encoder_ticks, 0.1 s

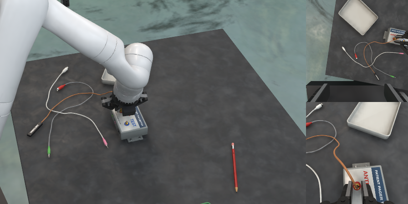R joints 15 30 21 104 -53 53 -69, 539 -176 911, 14 49 -86, 96 -29 -1, 15. L joints 32 27 -8 46 4 106 142, 458 39 1180, 0 0 -100, 0 -100 0, 85. Camera 37 -1129 1903, 40 63 -67, 86 -51 4
2220,2390,2289,3235,1445,2656,1268,15,2413,2360,1952,2575,2093,3259,3658,85

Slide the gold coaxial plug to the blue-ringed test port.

2272,2349,2307,3311,1396,2543,1171,7,2413,2359,1952,2576,2094,3258,3658,85
